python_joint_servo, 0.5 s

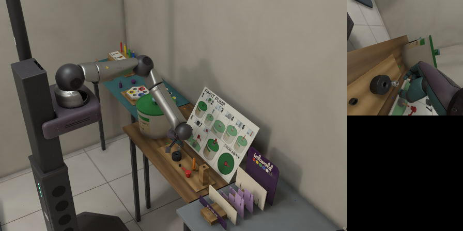R joints -2 99 -51 78 -65 -94 -19, 513 -121 71, 48 12 -87, -18 98 4, 17, tips 15 24 125, 15 69 126, 6 43 74, -10 40 67, -21 39 60. Torso joints 870. Base. Camera -455 -1517 1439, 46 68 -58, 83 -56 0
arm.servo_j([-0.028, 1.734, -0.892, 1.370, -1.140, -1.634, -0.328])
arm.gripper.move(0.017)
arm.move_thumb(0.015, 0.024, 0.125)
arm.move_index(0.015, 0.069, 0.126)
arm.move_middle(0.006, 0.043, 0.074)
arm.move_ring(-0.010, 0.040, 0.067)
arm.move_little(-0.021, 0.039, 0.060)
torso.move(0.870)
base.move(0.000, 0.000, 0.000)

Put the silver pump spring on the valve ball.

arm.servo_j([-0.024, 1.739, -0.894, 1.354, -1.143, -1.633, -0.326])
arm.move_index(0.015, 0.070, 0.126)
arm.move_ring(-0.010, 0.040, 0.066)
